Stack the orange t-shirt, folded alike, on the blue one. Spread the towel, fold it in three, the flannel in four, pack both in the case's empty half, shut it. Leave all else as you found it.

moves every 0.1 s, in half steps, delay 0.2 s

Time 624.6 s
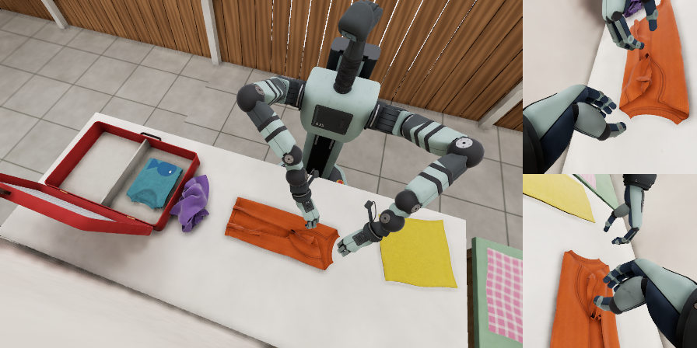C561 R551743339500600500551500414026t513520604i518559605m503559605r490560602e500664411 L580744313500600500593500536027t513481604i517441605m503441605r489441602e654672362

R539518498498472499500 L472520484500530500500
R539518498500472500500 L473522485500532500500
R537518496500472500500 L475522487498532499500
R537520496501472498500 L477522488498530499500
R537522496498472499500 L476522490500532500500
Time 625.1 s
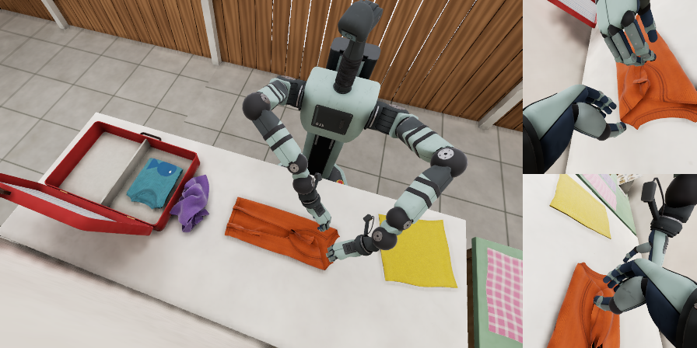C561 R562747337500600500571500429026t513520604i518559605m503559605r490560602e505668405 L572749308500600500600500509027t513481604i517441605m503441605r489441602e643676357

R539526498498470499500 L476526490500532500500
R541534497500466500500 L478530490500534500500
R541540497500464500500 L480532491500536500500
R539548496500466500500 L481538494500534500500
R531552496500472500500 L484542497500528500500
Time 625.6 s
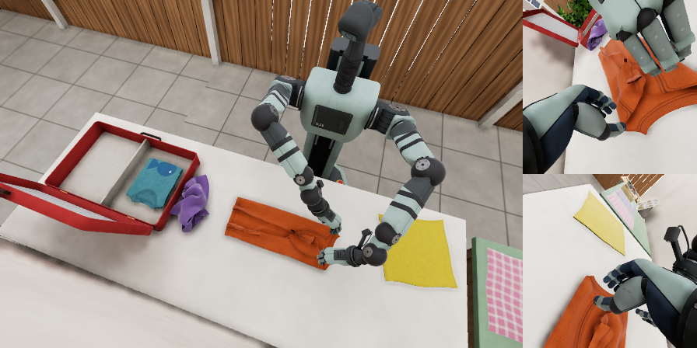C561 R572754336500600500588500452026t513520604i518559605m503559605r490560602e512676398 L567756305500600500598500478027t513481604i517441605m503441605r489441602e629684353

R520552498500480500500 L490544499500518500500
R513548500498488499500 L494544500500512500500
R506542502 L496540501
R501532503 L497532501497502501500
R499520502500500500500 L499518502
